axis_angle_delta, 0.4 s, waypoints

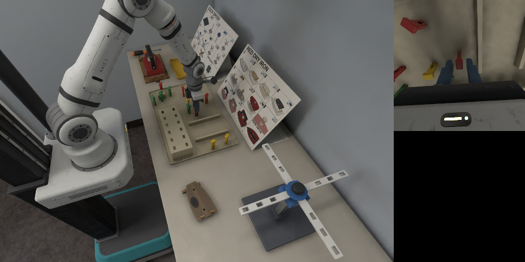R 504 193 72, 0 0 -100, -4 -100 0, 28. Base. Camera 305 -519 811, 16 60 -78, 95 -31 -4

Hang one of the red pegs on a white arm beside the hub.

position: 0.0 0.0 0.0; gripper: 0.0
base: 0.0 0.0 0.0
